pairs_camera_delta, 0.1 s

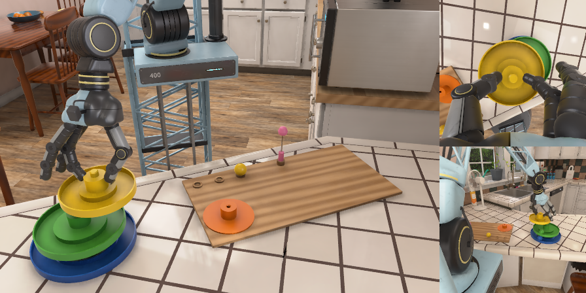R -267 54 793, -6 98 21, -99 -9 12, 40, tips 0 -33 175, 30 94 176, 0 30 177, -30 95 176. Camera 1455, -2 -86 -51

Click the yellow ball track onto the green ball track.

position x=-43 y=+11 z=-7 rotation rx=+0.1 ry=+2.6 rz=+1.5 grip=-15 thumb thumb_x=+0 thumb_y=+25 thumb_z=-9 index index_x=+0 index_y=+0 index_z=+0 middle middle_x=+0 middle_y=-38 middle_z=-16 ring ring_x=+0 ring_y=+0 ring_z=+0
